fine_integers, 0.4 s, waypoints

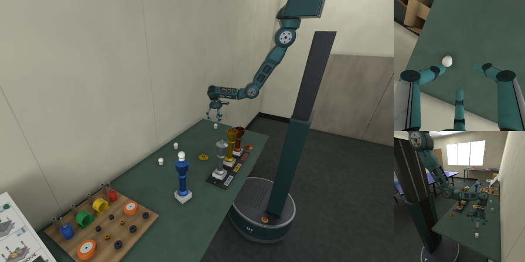R 452 60 99, -4 2 -100, -10 99 2, 64, tips 0 -40 152, 35 20 152, -36 21 153. Base. Camera -158 1252 697, 48 -74 -47, -83 -55 1
45247,5959,9911,1555,-30965,-267,6446,0,-4029,15191,3479,2008,15193,-3562,2056,15282,0,0,0

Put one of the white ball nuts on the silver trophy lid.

46257,2698,8461,-1253,-31414,48,6415,0,-3969,15186,3434,2010,15188,-3578,2008,15289,70,0,-2
